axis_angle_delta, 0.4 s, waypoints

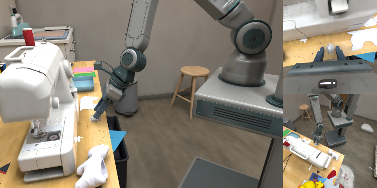R 465 355 34, 45 37 -81, 64 -77 0, 39. Camera -17 852 405, 47 -78 -41, -85 -52 0

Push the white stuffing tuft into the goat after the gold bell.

position: 0.5 0.4 -1.6; rotation: 0.45 -0.88 -0.16 0.1
